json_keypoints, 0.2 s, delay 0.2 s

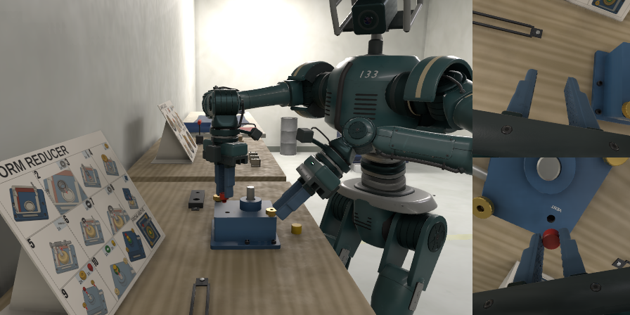R 484 -38 125, 0 0 -100, -16 99 0, 20. L 472 162 136, 61 -36 -70, -50 -86 0, 35. Base. Camera 958 761 392, -52 -83 -20, -85 53 1
{"right": {"points": [484.1, -37.6, 244.6, 487.3, -57.8, 124.7, 480.8, -18.0, 124.6]}, "left": {"points": [398.5, 205.3, 220.3, 458.1, 138.6, 135.8, 485.6, 185.8, 135.6]}, "base": [0.0, 0.0, 0.000]}

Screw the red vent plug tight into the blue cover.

{"right": {"points": [477.0, -37.5, 227.8, 477.4, -48.7, 107.9, 474.2, -28.9, 107.7]}, "left": {"points": [398.1, 205.4, 220.0, 457.9, 138.7, 135.6, 485.4, 185.9, 135.5]}, "base": [0.0, 0.2, 0.000]}
